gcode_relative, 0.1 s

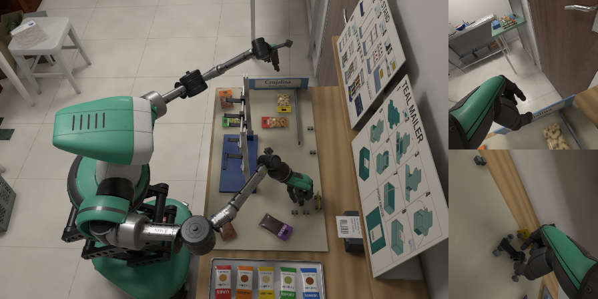R 723 -40 844, 9 -37 -93, 97 22 1, 17, tips 15 24 125, 15 69 126, 6 44 75, -10 40 66, -22 39 59. L 652 525 957, 30 1 -95, 0 -100 -1, 15, tips 15 -25 124, 15 -68 125, 6 -43 75, -10 -41 66, -21 -39 60. Base. Camera 570 -688 2079, -9 57 -82, 100 5 -7

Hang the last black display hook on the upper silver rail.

T1 G91 G1 X0.0 Y0.0 Z0.0 A0.0 B0.0 C0.0 S8.4
T1 M100 (index) 0.0 -0.9 0.0
T2 G91 G1 X0.0 Y0.0 Z0.0 A0.0 B0.0 C0.0 S15.4
